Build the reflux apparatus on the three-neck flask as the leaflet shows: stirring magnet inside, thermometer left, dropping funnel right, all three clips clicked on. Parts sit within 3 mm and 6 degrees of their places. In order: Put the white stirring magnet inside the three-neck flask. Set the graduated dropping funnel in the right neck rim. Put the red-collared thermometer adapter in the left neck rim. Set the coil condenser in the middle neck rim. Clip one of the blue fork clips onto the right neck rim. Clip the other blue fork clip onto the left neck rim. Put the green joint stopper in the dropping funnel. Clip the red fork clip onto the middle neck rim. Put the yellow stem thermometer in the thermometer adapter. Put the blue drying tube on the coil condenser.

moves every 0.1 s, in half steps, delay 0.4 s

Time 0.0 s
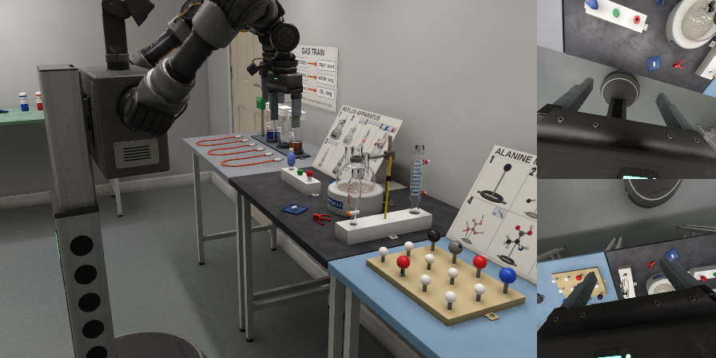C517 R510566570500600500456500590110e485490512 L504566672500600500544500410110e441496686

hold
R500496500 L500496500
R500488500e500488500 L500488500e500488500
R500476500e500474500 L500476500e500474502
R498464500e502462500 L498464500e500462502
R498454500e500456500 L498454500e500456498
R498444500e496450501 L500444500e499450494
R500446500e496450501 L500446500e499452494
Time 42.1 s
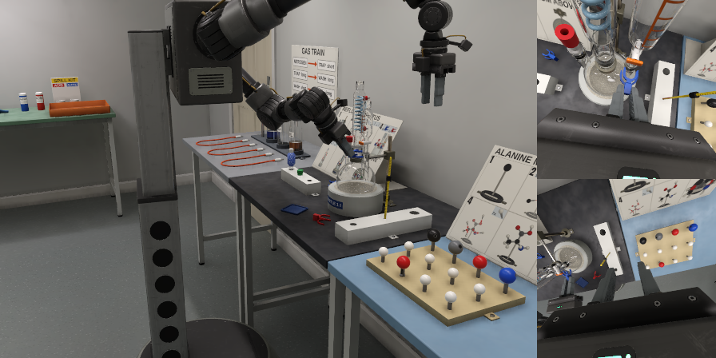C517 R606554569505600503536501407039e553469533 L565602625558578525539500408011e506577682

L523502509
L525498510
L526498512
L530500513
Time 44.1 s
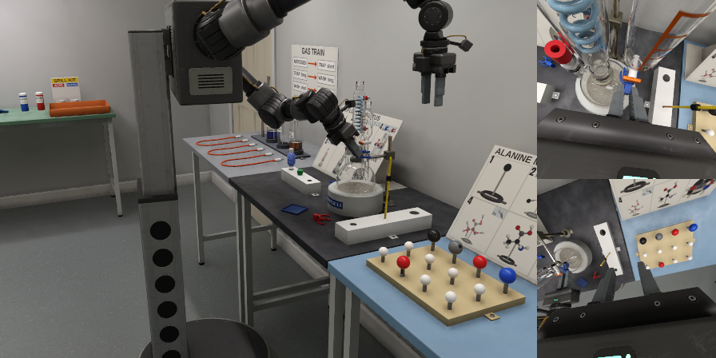C517 R606554569505600503536501407039e553469533 L571603628557578524539500408011e506576683

hold
L500498500
L491494496
L477488489
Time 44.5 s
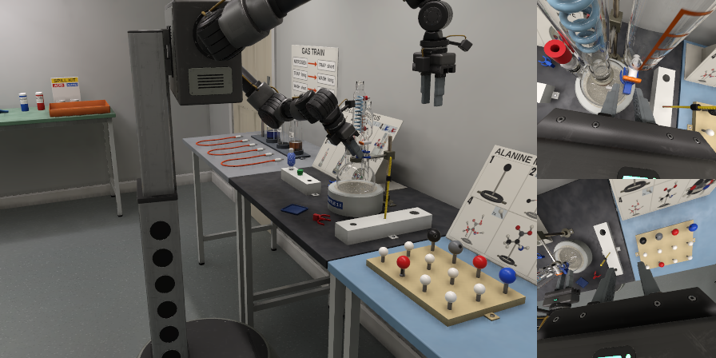C517 R606554568505600503536501407039e553469533 L571604628557578524539500408026e506576683

L466482486
L461478485500500500506
L453488493493502498500
L443502502486506493512
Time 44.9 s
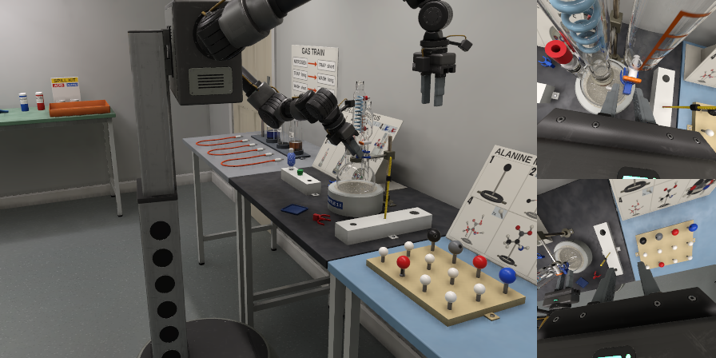C517 R606554569505600502536501407039e553469533 L570603628558578524539500408026e506577683

L435514512481508490500
L434518515479508491500
L444518514484508492500
L459512508488506495500
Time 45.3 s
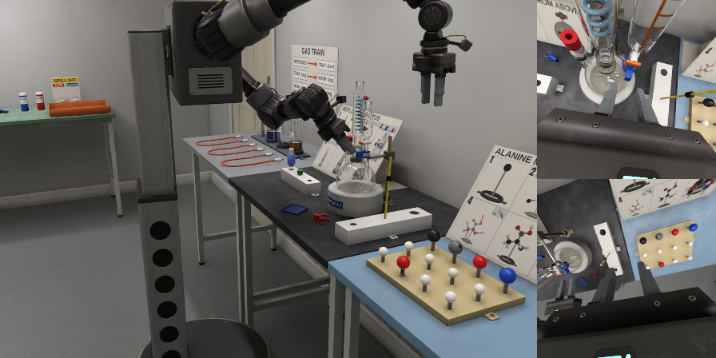C517 R606554568505600503536501407039e553469533 L561600625559578521538496407038e503579686

L478506503
hold
hold
hold
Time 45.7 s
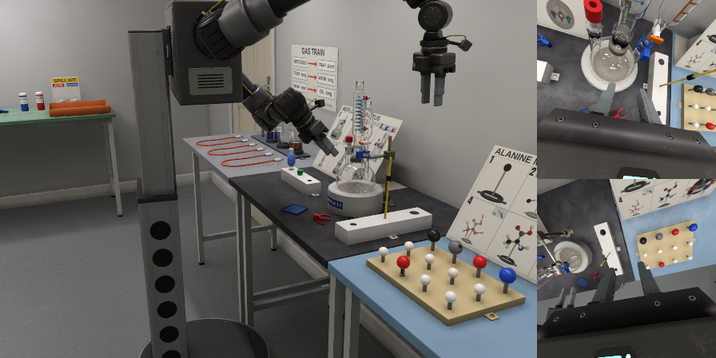C517 R606554569505600502536500407039e553469533 L549603628565576507531482407039e500582698

hold
L501498498501504498500
L507494488504516493500
L515488476509534485500
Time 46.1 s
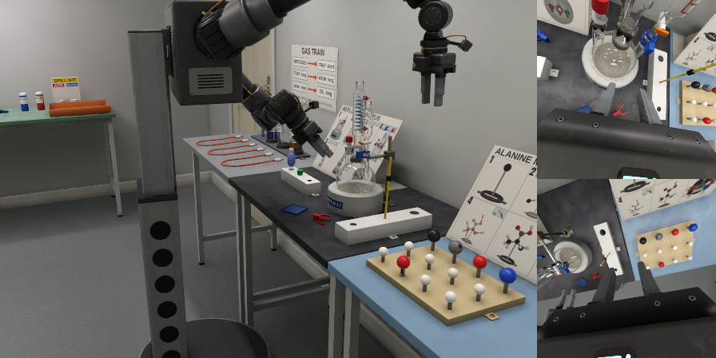C517 R606554568505600503536501407039e553469533 L547603628565575506531481407039e499582699

L514484464516554480500
L507488455523570476500
L495500456529584476500
L477518467538594480500e551428547
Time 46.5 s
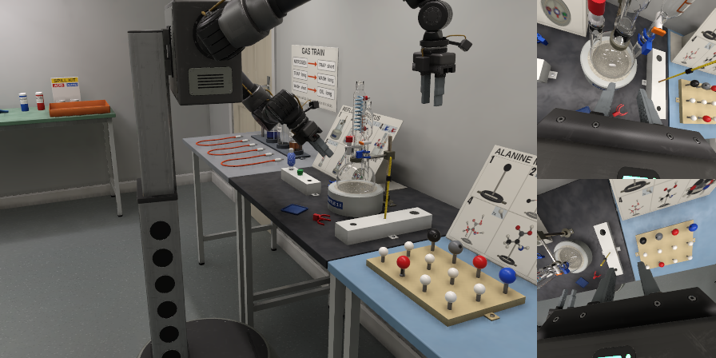C517 R606554569505600503536501407039e553469533 L548603626568573502523482404039e502580701

L456540490549600488500e551418549
L441564527557602496500e549406554
L431582571562598507500e541400558
L429588619566588516500e536394553
